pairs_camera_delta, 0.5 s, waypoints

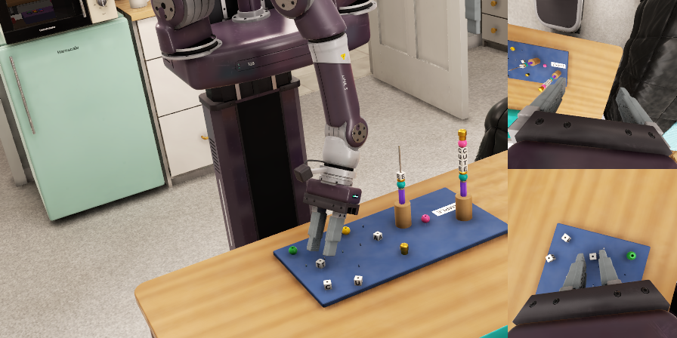R 128 147 1336, -20 98 4, -75 -18 64, 27. L 485 -298 1431, 15 89 44, 91 -29 30, 94. Base. Camera 778, -15 -89 -43

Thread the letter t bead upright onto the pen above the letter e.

R: position x=-3 y=+21 z=+3 rotation rx=+0.6 ry=+3.0 rz=+1.7 | L: position x=+1 y=+0 z=+0 rotation rx=+0.0 ry=+0.0 rz=-0.1 | base forward=+0 left=+0 turn_left=+0.0
